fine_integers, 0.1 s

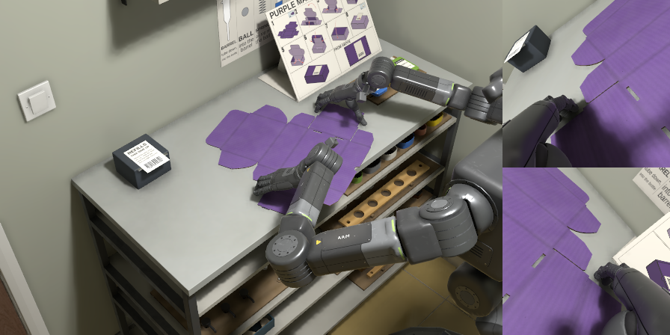R 630 -179 901, 1 0 -100, 94 34 1, 96, tips 15 -31 112, 21 124 112, 4 125 113, -13 125 110, -29 120 90. L 497 186 902, 0 0 -100, -94 -34 0, 96, tips 15 31 112, 21 -124 112, 4 -125 113, -12 -125 109, -29 -121 89. Base. Camera -369 1063 2177, 55 -48 -68, -68 -74 -3
63014,-17936,90091,18018,25647,58,9600,1502,-3078,11166,2110,12402,11196,354,12451,11302,-1251,12493,10969,-2903,11952,8988,49731,18574,90171,-25706,17992,43,9600,1497,3103,11226,2091,-12393,11210,425,-12513,11347,-1246,-12488,10931,-2939,-12073,8861,0,0,0

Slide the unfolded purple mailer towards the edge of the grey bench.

62818,-18022,89858,18066,25695,-48,9600,1518,-3090,11158,2104,12424,11180,386,12344,11320,-1255,12480,10976,-2935,12093,8910,49623,18489,90040,-25725,18009,78,9600,1500,3123,11215,2081,-12371,11270,407,-12477,11375,-1250,-12473,10939,-2963,-12084,8907,9,-9,0
